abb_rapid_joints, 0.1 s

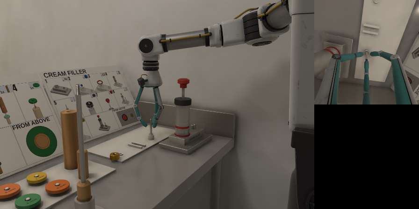R joints 70 57 -80 84 79 -82 45, 607 -436 71, 0 0 -100, 95 -31 0, 26, tips 0 -19 200, 17 10 200, -17 10 199. Torso joints 458. Base. Camera 1 391 371, 56 -80 -22, -82 -57 0
MoveAbsJ [70.3,56.6,-80.3,84.3,79.4,-82.0,45.4], vmax, fine, tool0;
g_MoveTo 26.0;
Set_thumb [0.0,-19.0,199.7];
Set_index [17.2,9.6,200.0];
Set_middle [-16.9,9.6,199.4];
Set_torso [457.5];
Set_base [0.0,0.0,0.0];

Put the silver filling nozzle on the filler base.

MoveAbsJ [68.7,55.8,-81.7,82.7,78.7,-79.0,45.0], vmax, fine, tool0;
g_MoveTo 25.8;
Set_thumb [0.0,-19.2,199.7];
Set_index [17.2,9.5,200.1];
Set_middle [-17.0,10.2,199.8];
Set_torso [459.0];
